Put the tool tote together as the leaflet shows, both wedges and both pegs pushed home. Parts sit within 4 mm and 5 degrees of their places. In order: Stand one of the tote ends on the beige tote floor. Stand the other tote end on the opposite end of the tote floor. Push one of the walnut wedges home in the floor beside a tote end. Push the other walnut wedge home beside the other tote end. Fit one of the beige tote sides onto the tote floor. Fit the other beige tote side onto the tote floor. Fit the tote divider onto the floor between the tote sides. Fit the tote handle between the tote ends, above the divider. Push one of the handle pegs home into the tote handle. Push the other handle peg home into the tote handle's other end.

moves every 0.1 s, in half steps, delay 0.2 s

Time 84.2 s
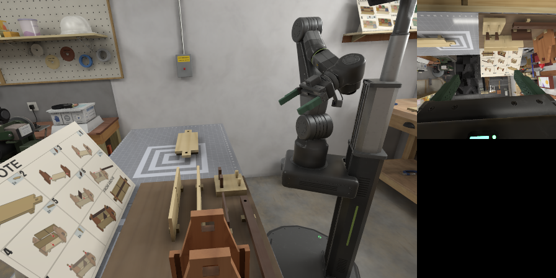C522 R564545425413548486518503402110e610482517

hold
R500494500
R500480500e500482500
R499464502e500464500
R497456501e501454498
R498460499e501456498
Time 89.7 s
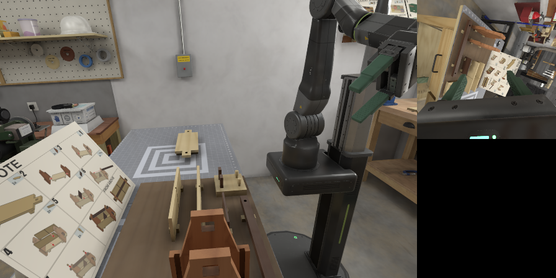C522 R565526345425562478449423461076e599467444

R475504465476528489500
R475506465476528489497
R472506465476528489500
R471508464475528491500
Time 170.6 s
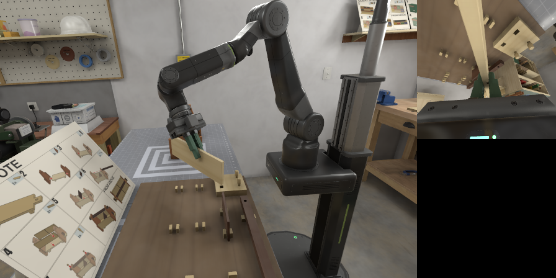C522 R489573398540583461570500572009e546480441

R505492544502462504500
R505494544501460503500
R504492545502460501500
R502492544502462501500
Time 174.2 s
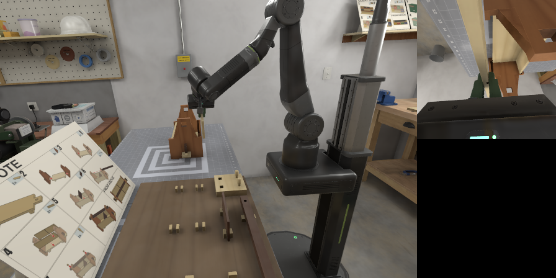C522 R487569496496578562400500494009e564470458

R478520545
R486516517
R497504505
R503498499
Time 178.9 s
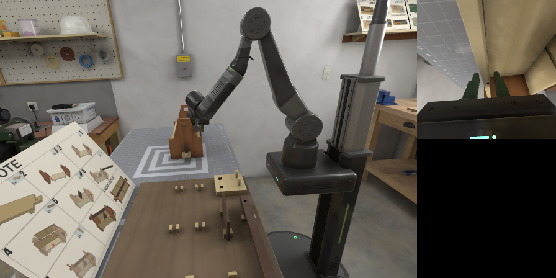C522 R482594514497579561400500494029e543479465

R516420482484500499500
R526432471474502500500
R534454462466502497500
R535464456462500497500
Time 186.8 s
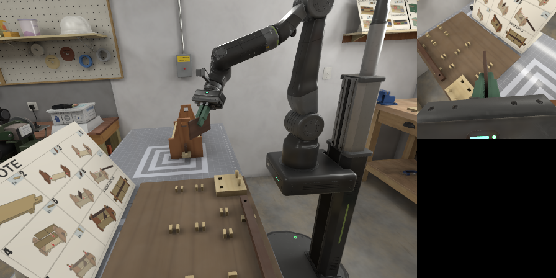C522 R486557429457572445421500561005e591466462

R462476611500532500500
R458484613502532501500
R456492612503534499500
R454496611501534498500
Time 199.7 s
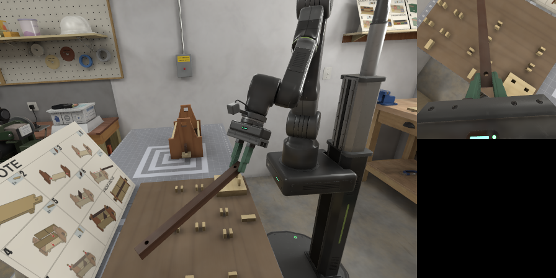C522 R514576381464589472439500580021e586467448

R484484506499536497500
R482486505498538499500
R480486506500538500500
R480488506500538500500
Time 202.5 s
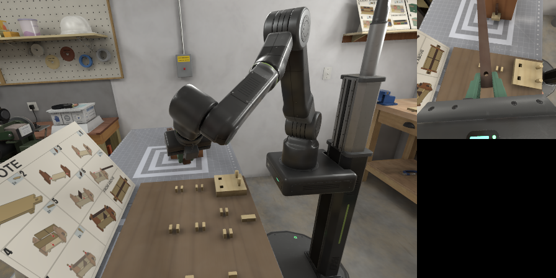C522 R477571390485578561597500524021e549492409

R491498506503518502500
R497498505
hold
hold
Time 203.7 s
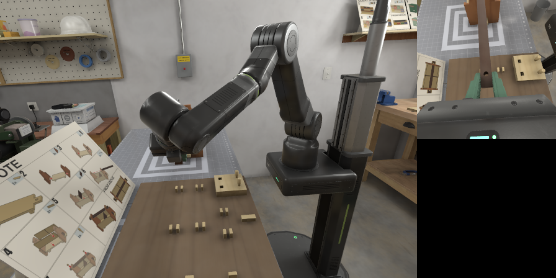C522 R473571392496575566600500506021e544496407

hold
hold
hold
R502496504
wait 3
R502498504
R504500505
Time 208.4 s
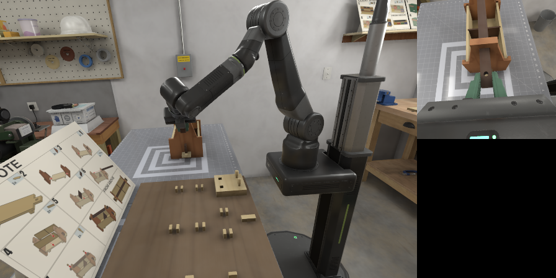C522 R470572457496575566600500506021e547479440

hold
hold
R502498501
hold
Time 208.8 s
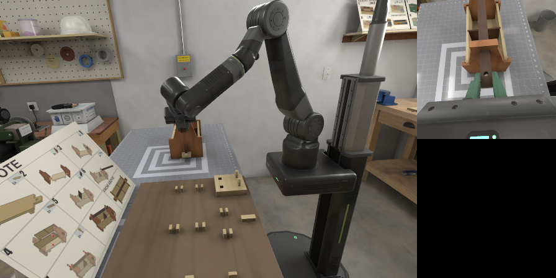C522 R470572458496575566600500506021e547479440

R502498504
R502498516
R501498532
R501498543
R500498545
R501498536
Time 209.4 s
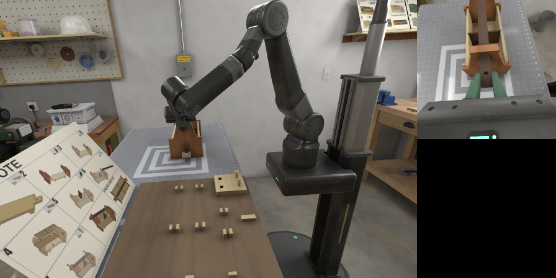C522 R469572463496575566600500506021e547479443

R502498523
R502496511
hold
R502498501
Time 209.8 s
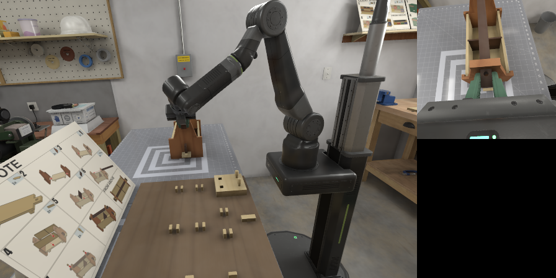C522 R469572469496575566600500506021e547478445

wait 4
R503498499
hold
hold
hold
R503498502500500500520
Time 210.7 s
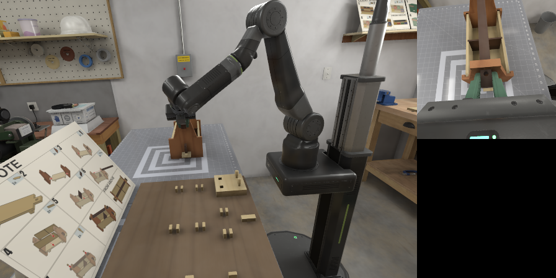C522 R469572468496575566600500506021e547478445

hold
hold
hold
hold
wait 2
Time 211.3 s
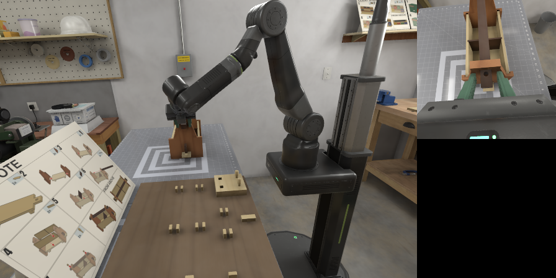C522 R469571469496575566600500506041e547478445

hold
R504492483
R506482461
R512474434500496500500
R520476418500490500500
R534492425500478500500
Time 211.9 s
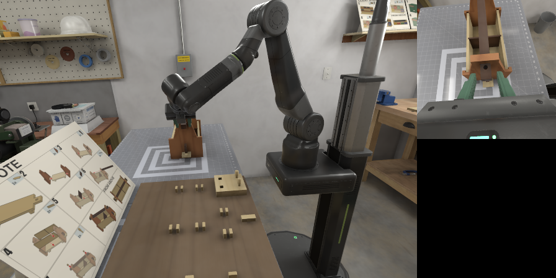C522 R470568461496575566600500507041e549478442

R547512442500468500497
R552522453500462500500
R552524453500462500500
R553524451499464502500
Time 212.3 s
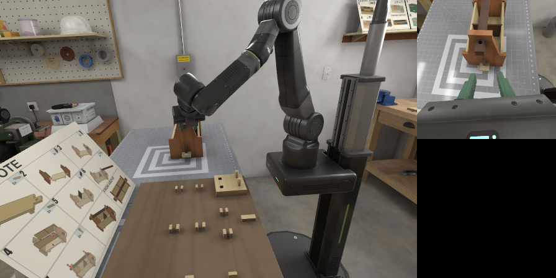C522 R478570446482575564596500528041e558474439

R553524451500464500500
R553522451498462499500
R553522451498462499500
R553524451498462499500
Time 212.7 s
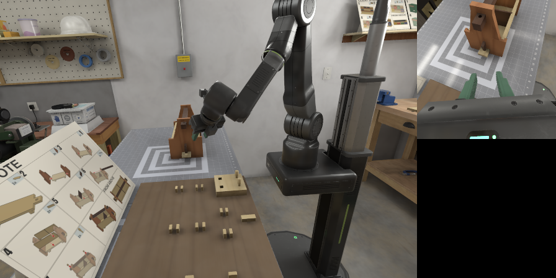C522 R489575435465575556585500553038e568471439

R551524450500464500496
R551524450500464500500
R553524448498462499500
R554524449498462499500
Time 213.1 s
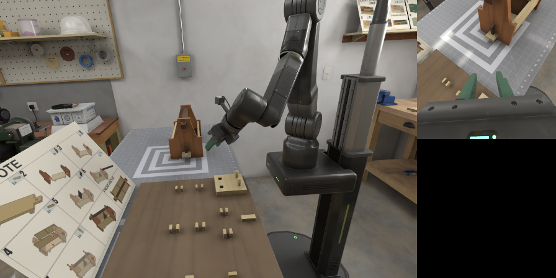C522 R501580424450574545567500574034e576470439

R554524449500462500500
R553524448500462500500
R553524448498462499497
R553524448498464499500
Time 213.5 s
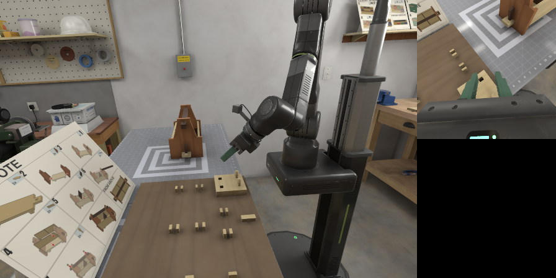C522 R511585414441574531546499589034e580469439

R551524450498466499500
R540518459498472499500
R526512474500480500500
R513506487500490500500
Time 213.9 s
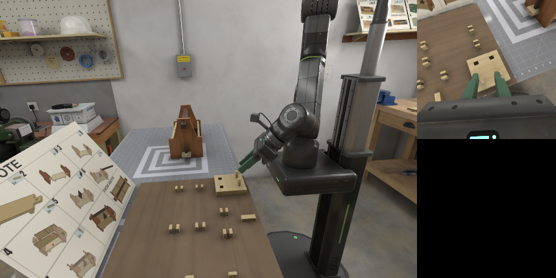C522 R523590402434574513520500598031e584469436

hold
R499500502498500499500
hold
hold
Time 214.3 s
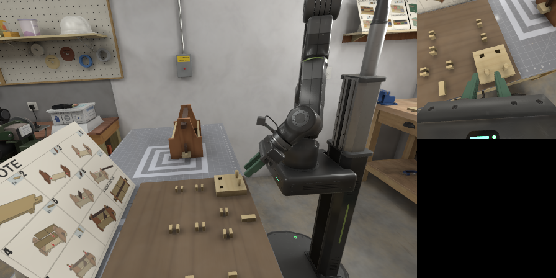C522 R525591400434574510515500599031e584470435

hold
hold
R497500501
R496500502
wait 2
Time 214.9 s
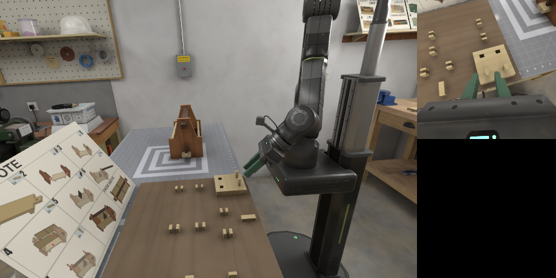C522 R524591400434574510515500599031e584469435

hold
R494508501
R489516502
R481528504
R478534505
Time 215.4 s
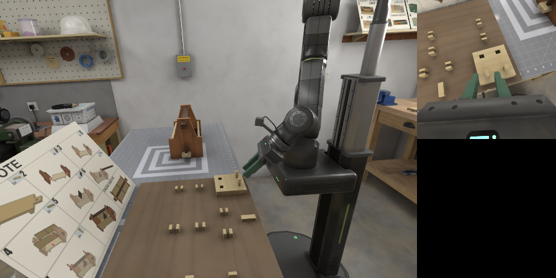C522 R523593400434574510515500599031e583470433

R485530505
R495520504
hold
R502502501
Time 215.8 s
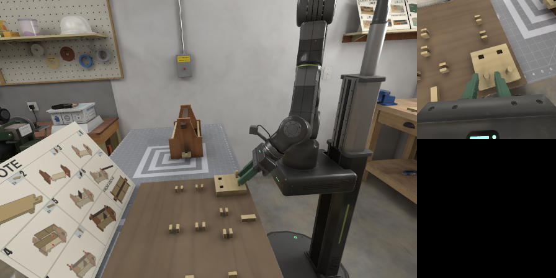C522 R520599401434574510515500599031e577473427

hold
R501500503500500500469
hold
hold
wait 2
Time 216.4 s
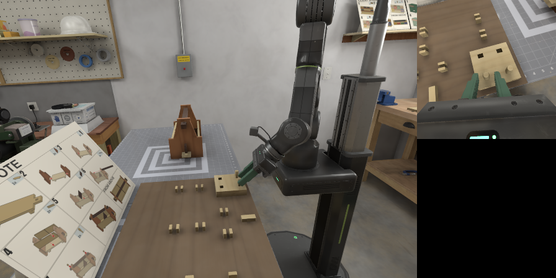C522 R520599401434574510515500599031e577473427

hold
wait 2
R500480500
R498460503500502500500
R489436514500508500500
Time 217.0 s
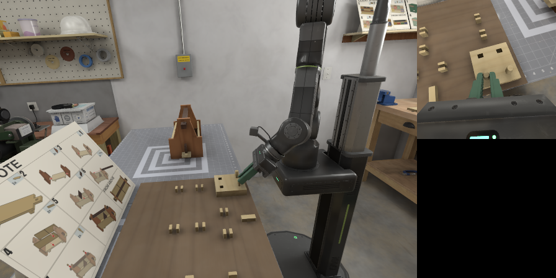C522 R520599401434574510515500599013e577473427

R477424528500516500500
R466436542500526500500
R457456551502534501500
R452466555502538501500
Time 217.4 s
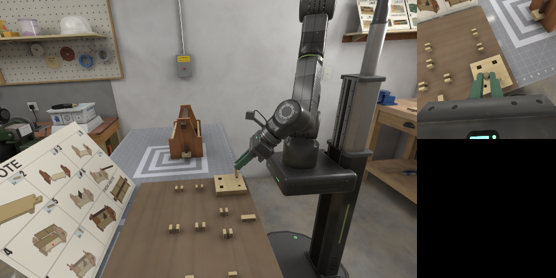C522 R517585405435575515523500597013e583469439

R451468557502538501500
R453470558502538501500
R453470558502538501500
R452468555502538501500
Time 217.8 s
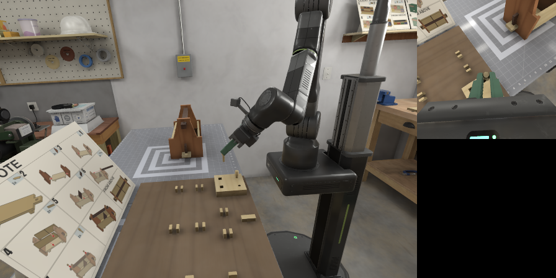C522 R507578416442575532548500588013e583468443

R452468555502538501500
R454470556502538501500
R454468556502538501500
R454468556502538501500
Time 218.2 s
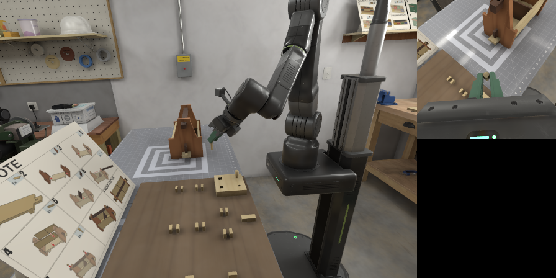C522 R497571428453575547570499571013e579468444

R455470554502538501500
R456468553502536501500
R456468553500536500500
R456468553500536500500
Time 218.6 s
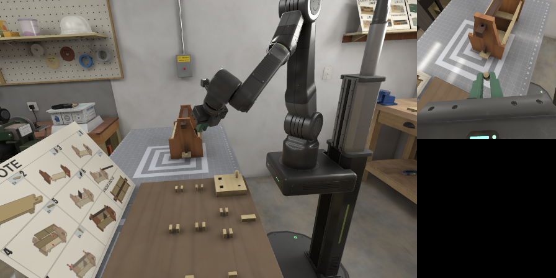C522 R487565439468575558587499549013e572470443

R456468553502536501500
R457470556502536501500
R458474558502536501500
R462486566500528500500
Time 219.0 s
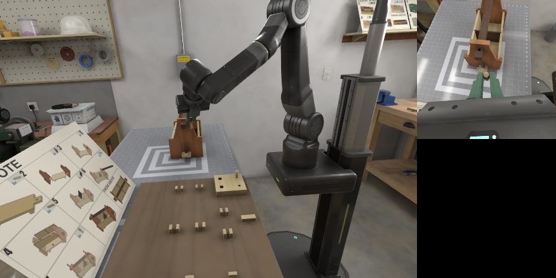C522 R478558450485575565597499524013e563472443

R470498569500518500500
R481506562
R491508547502502501500
R498506525
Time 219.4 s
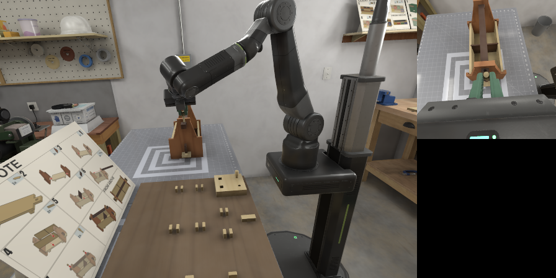C522 R469557465497575566600499505013e552475446

hold
hold
hold
hold
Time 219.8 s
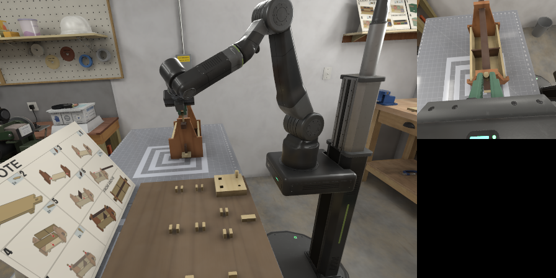C522 R469558468497574567600499505013e552476446

hold
R504498500
hold
R504498500
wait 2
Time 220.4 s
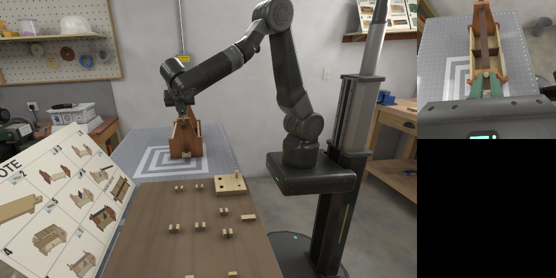C522 R469557468497574567600499505013e552475446

R501502503
R501506506
R501508506
R501506503501500503500
R502506501
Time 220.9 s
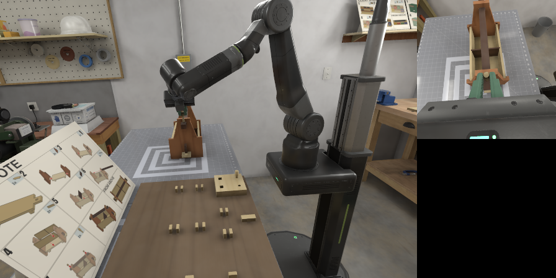C522 R469559469497574567600499505013e551476446

R504506500
hold
hold
hold
